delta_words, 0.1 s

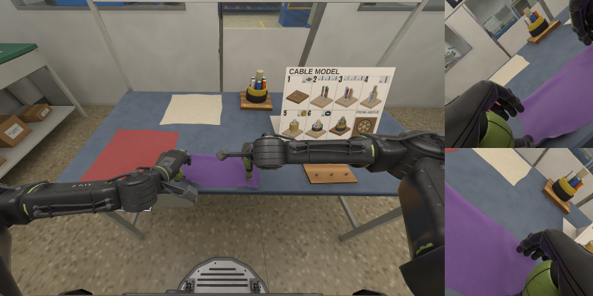R 86 468 332, 0 100 -1, -1 1 100, 73, tips 15 4 125, 21 90 126, 4 93 126, -13 93 122, -28 94 107. L -127 460 313, 6 95 32, -19 33 -93, 38, tips 15 -21 124, 21 -73 126, 4 -75 125, -13 -74 122, -28 -76 109. Base. Head 0 48. Camera 1322, 0 74 67, 100 0 0

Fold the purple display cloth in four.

R right 1 up 4 near 6 ccw 1 open 1t500500500i500499500m500497500r500497500l500498500 L right 4 up 2 away 2 tipnear 4 ccw 1 close 4t500499500i500501500m500501500r500499500l500498500 B500500500
